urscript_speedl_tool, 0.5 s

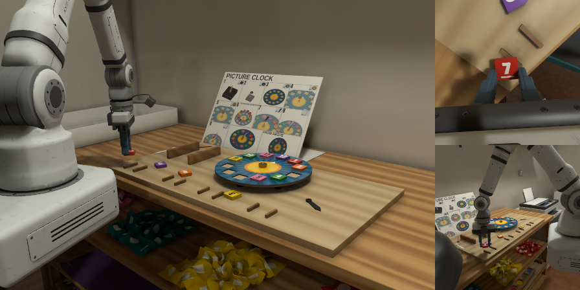R -290 326 1150, 0 100 1, 4 1 -100, 31. Base. Camera 1201, -1 27 96, 100 3 0

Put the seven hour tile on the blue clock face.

speedl(in_tool([0.225, 0.128, -0.007, -0.01, 0.00, -0.59]), a=5)
rq_move(206)
set_base([0.000, 0.000, 0.000])
